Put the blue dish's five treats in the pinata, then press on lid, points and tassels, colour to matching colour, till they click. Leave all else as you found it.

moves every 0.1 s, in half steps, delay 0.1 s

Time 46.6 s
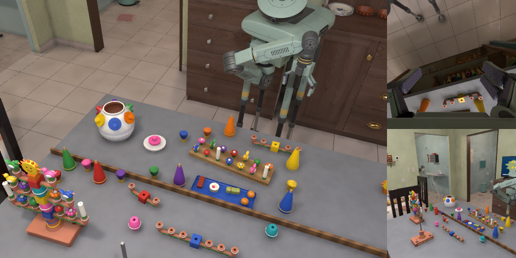C541 R630726587500600500578500437120e555709613

hold
R500498500
R500490500e500490500
R500478500e500478500
R500468500e500468500
R500460500e500462500
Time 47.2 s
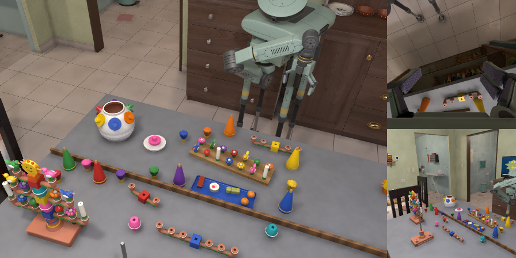C541 R630724587500600500578500437120e555706613

R500454500e502456501
R500450500e502454501
R500452500e502454501
R500458500e500458500
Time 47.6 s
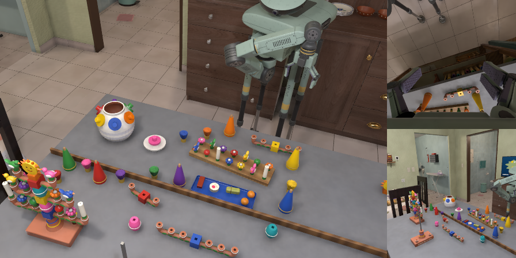C541 R630714587500600500578500437120e556697613

R500458500e500458500
R500458500e500458500
R500456500e500458500
R500460500e500458500
